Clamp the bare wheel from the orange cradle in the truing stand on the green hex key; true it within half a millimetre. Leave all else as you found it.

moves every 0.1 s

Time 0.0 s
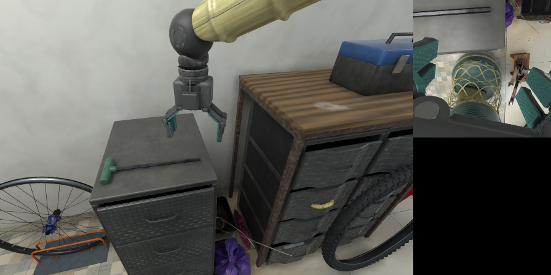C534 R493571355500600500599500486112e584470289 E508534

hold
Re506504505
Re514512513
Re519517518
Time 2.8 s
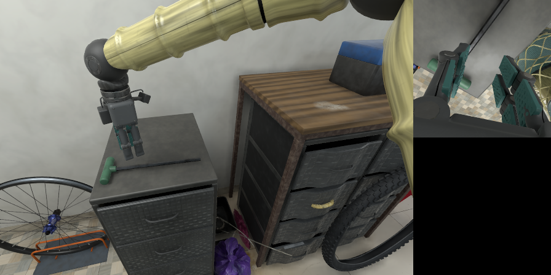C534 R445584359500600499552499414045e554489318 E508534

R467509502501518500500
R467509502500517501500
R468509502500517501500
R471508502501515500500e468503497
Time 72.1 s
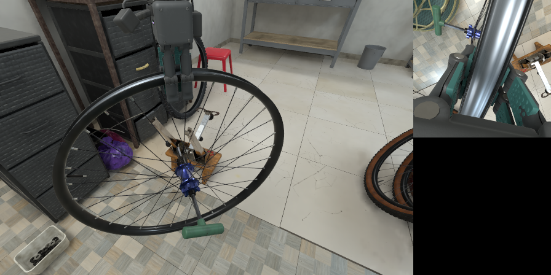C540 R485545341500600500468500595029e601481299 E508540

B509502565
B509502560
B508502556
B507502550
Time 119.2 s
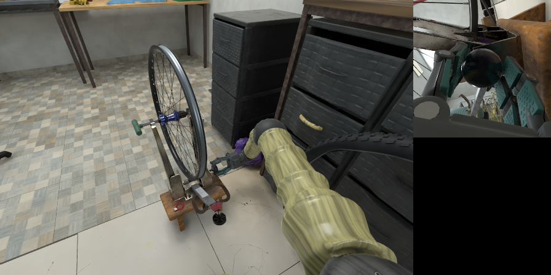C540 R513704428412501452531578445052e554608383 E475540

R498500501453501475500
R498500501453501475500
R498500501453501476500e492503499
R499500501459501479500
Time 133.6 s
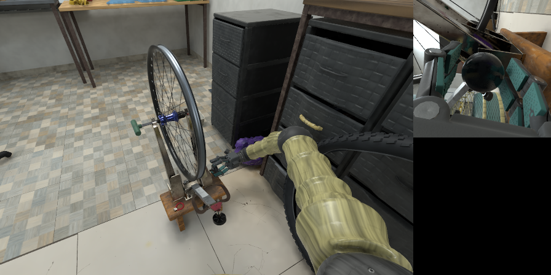C540 R511704427412500452503600494066e578613378 E475540

R500500500549501525500
R501499500549501525500
R501499500548500525500
R502500500548500525500
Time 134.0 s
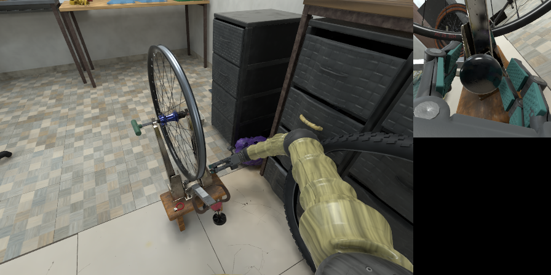C540 R511704427412501453468573560066e583614376 E475540

R502501500541501522500
R500500500501500501500 B500500500
hold
hold
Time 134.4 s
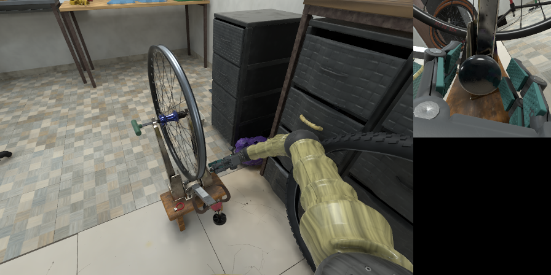C540 R511704427412501453464565567066e583615376 E475540

hold
R501500500
R501500500499500499460
R501500500499500499460
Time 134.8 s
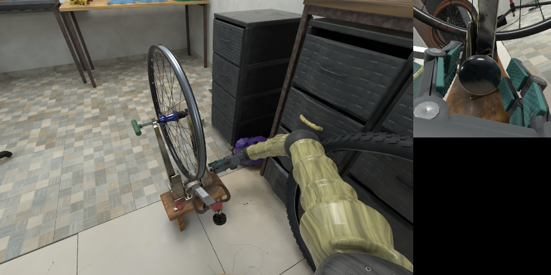C540 R511704427412501453464565567065e583615376 E475540

R500500500500500499460
R500500501500500499460
R500500501500500500490
R500500501500500500490
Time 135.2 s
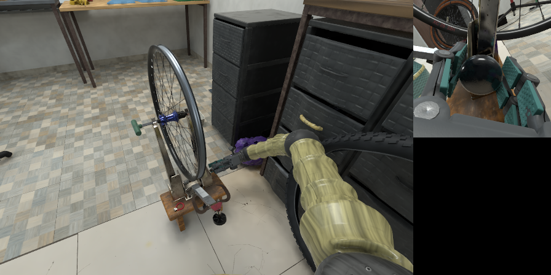C540 R511704427412501452464565567053e583614376 E475540

R500500501499500500490
hold
hold
hold
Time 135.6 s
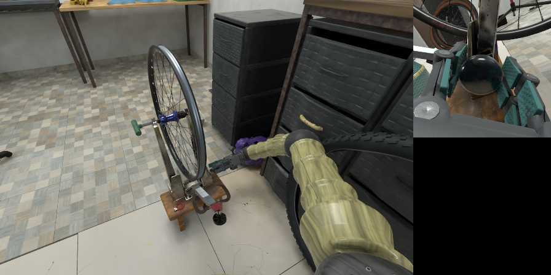C540 R511704427412501452464565567053e583614376 E475540

hold
R500500501480500489500
R499500501460501478500
R499500500451501473500
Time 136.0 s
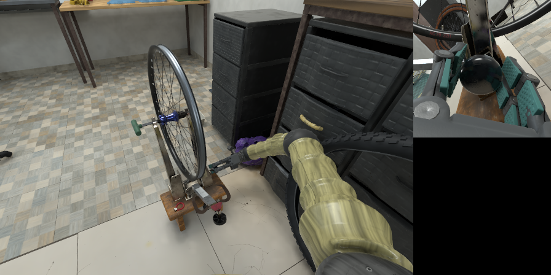C540 R511704427412501452476585546053e581614377 E475540

R500499500451500473500
R500498499451500473500
R500497499451500473500
R500496499451500473500
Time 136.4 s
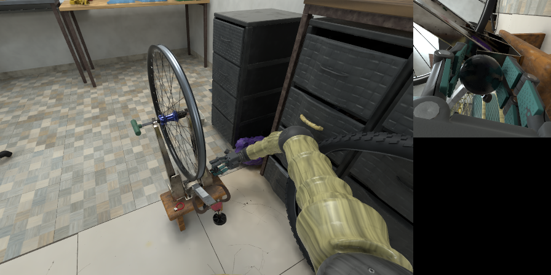C540 R511705427412501453514596476053e577612378 E475540

R500495499451500474500
R499494499451499474500
R499494500451499474500
R499493500451500474500
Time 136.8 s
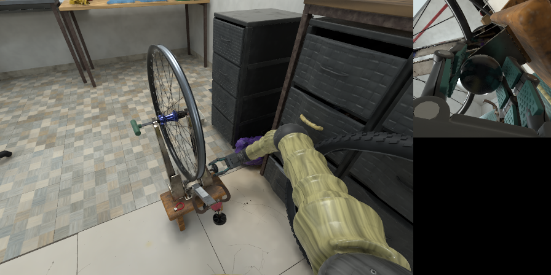C540 R511706427412501452543546422053e573610379 E475540

R499492501451500474500
R498492502451500475500
R498492503452500475500
R497492503452501475500
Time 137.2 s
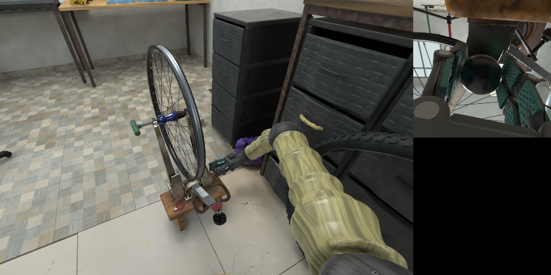C540 R511705426413501451546467417053e568609381 E475540

R498494503455501476500
R498497501470501484500
R498497501486501493500
hold
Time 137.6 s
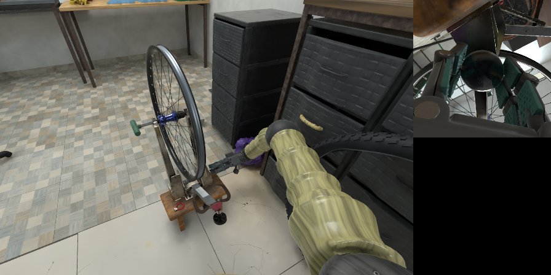C540 R511704427412501452532427439052e566608381 E475540

hold
R498497501498500499520
hold
hold
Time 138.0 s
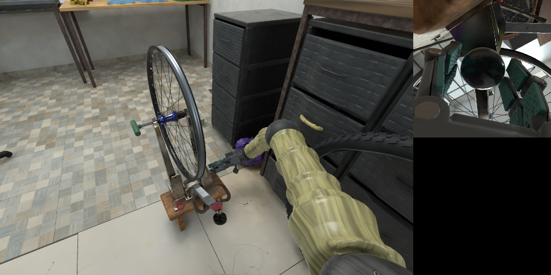C540 R511704427412501452532427440072e566608382 E475540

hold
R499498501
R494489509
R490480518
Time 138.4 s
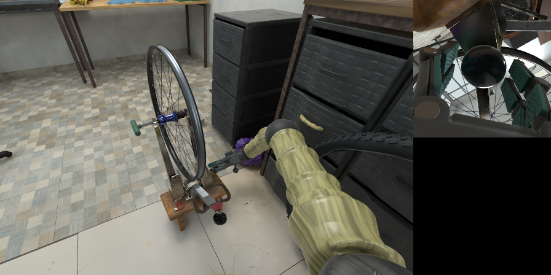C540 R510702429412501452532426441072e565607382 E475540

R488475522
R489477519
R493486512
hold
